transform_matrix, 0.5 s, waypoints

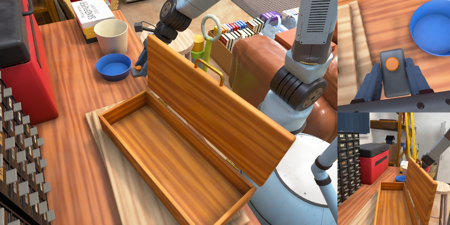R 554 385 85, 17 55 -82, 95 -30 0, 43. Camera -71 746 671, 51 -40 -76, -61 -79 1
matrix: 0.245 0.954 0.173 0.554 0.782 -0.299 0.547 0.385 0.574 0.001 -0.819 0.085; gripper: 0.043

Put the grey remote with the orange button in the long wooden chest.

matrix: -0.064 0.997 -0.042 0.537 0.818 0.077 0.570 0.429 0.572 0.002 -0.821 0.127; gripper: 0.036
